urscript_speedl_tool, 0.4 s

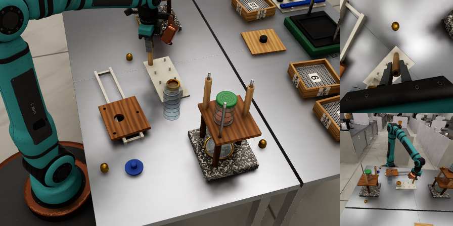R -77 911 1154, 0 100 0, 25 0 97, 19. Base. Camera 1008, 0 75 67, 100 0 0

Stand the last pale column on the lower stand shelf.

speedl(in_tool([-0.001, 0.000, -0.063, 0.00, 0.00, 0.00]), a=5)
rq_move(235)
set_base([0.000, 0.000, 0.000])
